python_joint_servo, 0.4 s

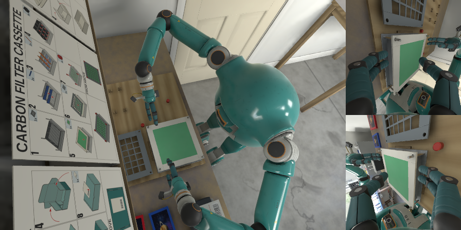R joints 76 89 -48 121 -56 45 -46, 457 -130 107, 9 77 -64, -8 -63 -77, 65, tips 0 -42 146, 12 40 147, -12 40 147. L joints 69 64 -27 105 -66 74 -51, 485 108 104, -9 -76 -64, -9 -64 77, 66, tips 0 43 145, 12 -40 146, -12 -40 147. Torso joints 375. Base. Camera 630 203 1004, -27 -32 -91, -90 42 11
right.servo_j([1.319, 1.546, -0.839, 2.109, -0.974, 0.792, -0.798])
right.gripper.move(0.065)
right.move_thumb(0.000, -0.042, 0.146)
right.move_index(0.012, 0.040, 0.147)
right.move_middle(-0.012, 0.040, 0.147)
left.servo_j([1.206, 1.122, -0.474, 1.830, -1.158, 1.299, -0.884])
left.gripper.move(0.066)
left.move_thumb(0.000, 0.043, 0.145)
left.move_index(0.012, -0.040, 0.146)
left.move_middle(-0.012, -0.040, 0.147)
torso.move(0.375)
base.move(0.000, 0.000, 0.000)

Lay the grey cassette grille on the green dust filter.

right.servo_j([1.448, 1.324, -0.864, 1.686, -0.951, 1.032, -0.956])
right.gripper.move(0.066)
right.move_thumb(0.000, -0.043, 0.146)
right.move_middle(-0.012, 0.041, 0.147)
left.servo_j([1.424, 0.947, -0.565, 1.419, -1.202, 1.408, -1.012])
left.gripper.move(0.067)
left.move_thumb(0.000, 0.042, 0.146)
left.move_index(0.012, -0.041, 0.147)
left.move_middle(-0.012, -0.041, 0.147)
